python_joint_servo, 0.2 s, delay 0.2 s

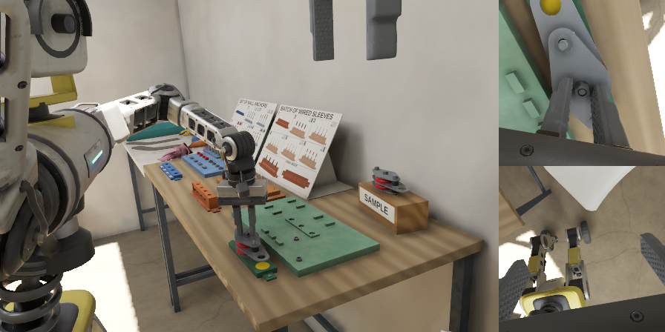R joints -22 147 49 78 -41 107 -148, 398 -243 1310, 0 0 -100, 0 -100 0, 110. L joints 103 63 -120 122 -95 72 128, 358 260 909, 0 1 -100, -94 34 0, 20. Torso joints 433. Base. Camera 246 -583 1308, 15 95 -27, 98 -18 -9
right.servo_j([-0.391, 2.559, 0.854, 1.358, -0.708, 1.867, -2.591])
right.gripper.move(0.110)
left.servo_j([1.791, 1.107, -2.086, 2.135, -1.660, 1.256, 2.237])
left.gripper.move(0.020)
torso.move(0.433)
base.move(0.000, 0.000, 0.000)

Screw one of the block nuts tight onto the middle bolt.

right.servo_j([-0.392, 2.559, 0.854, 1.357, -0.708, 1.868, -2.591])
left.servo_j([1.765, 1.114, -2.053, 2.134, -1.664, 1.270, 2.660])
left.gripper.move(0.000)
